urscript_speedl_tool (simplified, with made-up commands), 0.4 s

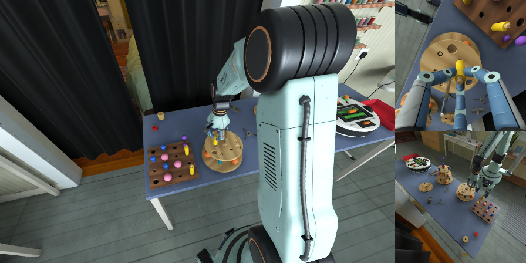R 90 569 487, 0 100 0, -34 0 94, 16, tips 0 -16 146, 14 8 146, -14 8 146. Base. Camera 745, 0 74 67, 100 0 0

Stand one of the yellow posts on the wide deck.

speedl(in_tool([0.000, 0.000, 0.039, 0.00, 0.00, 0.00]), a=5)
rq_move(253)
set_thumb([0.000, 0.000, 0.000])
set_index([0.000, 0.000, 0.000])
set_middle([0.000, 0.000, 0.000])
set_base([0.000, 0.000, 0.000])
